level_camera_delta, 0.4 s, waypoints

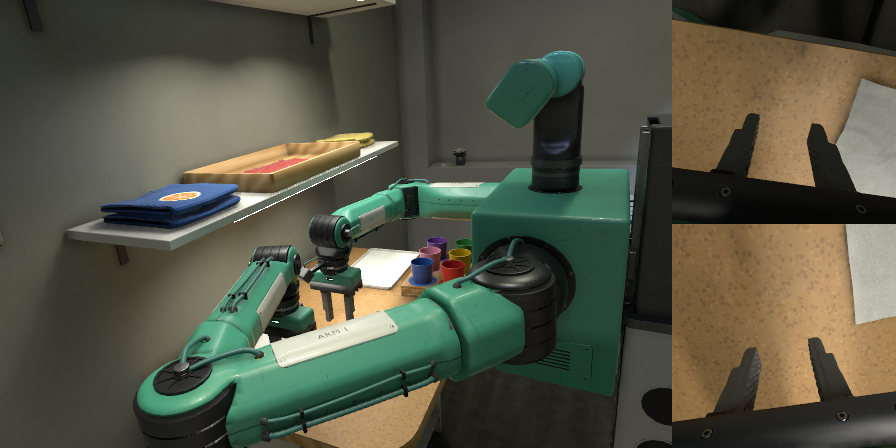R -42 508 919, 0 100 0, -87 0 49, 43. L -138 508 752, 1 100 0, -87 1 49, 43. Base. Camera 601, -3 30 95, 100 10 0

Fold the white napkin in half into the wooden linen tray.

R370538568500501500500 L369537567500500500500 B500500500
